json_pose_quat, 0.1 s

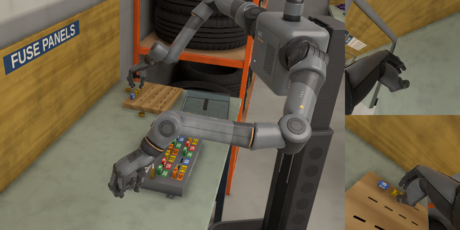R 552 -497 75, 0 0 -100, 88 -48 0, 24, tips 16 26 123, 25 67 125, 6 67 124, -13 40 66. L 668 436 168, -1 1 -100, -98 -17 1, 30, tips 17 -24 124, 26 -70 125, 6 -70 124, -13 -40 67. Base. Camera 740 1327 872, -18 -87 -46, -98 18 5
{"right": {"position": [0.552, -0.497, 0.075], "rotation": [0.000, 0.859, 0.512, 0.002], "gripper": 0.024, "thumb": [0.016, 0.026, 0.123], "index": [0.025, 0.067, 0.125], "middle": [0.006, 0.067, 0.124], "ring": [-0.013, 0.040, 0.066]}, "left": {"position": [0.668, 0.436, 0.168], "rotation": [0.002, -0.766, 0.643, 0.009], "gripper": 0.030, "thumb": [0.017, -0.024, 0.124], "index": [0.026, -0.070, 0.125], "middle": [0.006, -0.070, 0.124], "ring": [-0.013, -0.040, 0.067]}, "base": [0.000, 0.000, 0.000]}

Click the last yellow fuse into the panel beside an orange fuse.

{"right": {"position": [0.552, -0.497, 0.070], "thumb": [0.016, 0.027, 0.123], "index": [0.026, 0.068, 0.124], "middle": [0.006, 0.068, 0.124]}, "left": {"position": [0.667, 0.437, 0.168], "gripper": 0.031, "thumb": [0.017, -0.023, 0.124], "index": [0.025, -0.071, 0.125]}}
